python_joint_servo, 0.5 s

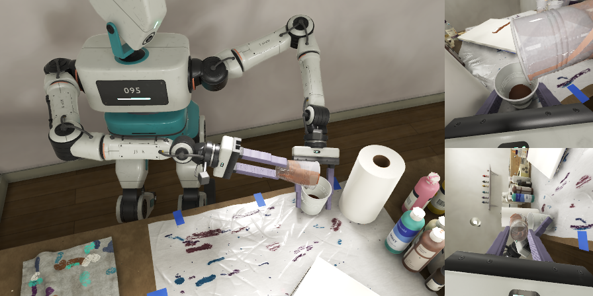R joints 91 -16 -93 73 64 -11 -57, 389 416 927, 9 97 -21, -11 -20 -97, 50. L joints 55 120 -77 118 -64 15 -23, 418 528 795, 79 -7 -61, -9 -100 0, 74. Torso joints 167. Camera 978 268 1652, -68 0 -74, 1 100 -1
right.servo_j([1.581, -0.284, -1.616, 1.277, 1.123, -0.187, -1.002])
right.gripper.move(0.050)
left.servo_j([0.956, 2.092, -1.348, 2.061, -1.113, 0.260, -0.398])
left.gripper.move(0.074)
torso.move(0.167)

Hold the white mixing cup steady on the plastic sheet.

right.gripper.move(0.049)
left.gripper.move(0.072)
